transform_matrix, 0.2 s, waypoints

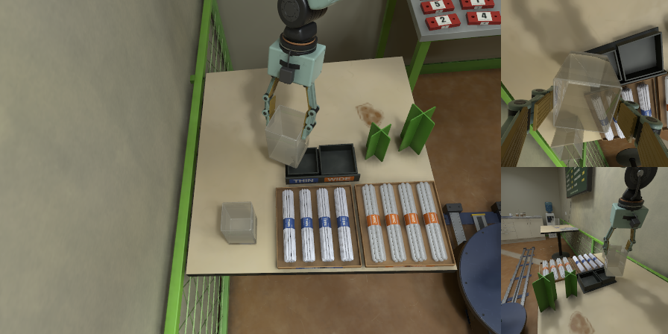R 877 -301 207, 15 27 -95, -89 45 -1, 97. Camera 856 324 1070, 13 -49 -86, -99 -2 -13
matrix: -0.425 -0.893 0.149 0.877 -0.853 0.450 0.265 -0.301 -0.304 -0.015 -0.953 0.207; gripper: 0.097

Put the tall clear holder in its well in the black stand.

matrix: -0.159 -0.986 0.049 0.783 -0.937 0.166 0.308 -0.288 -0.312 0.003 -0.950 0.208; gripper: 0.095
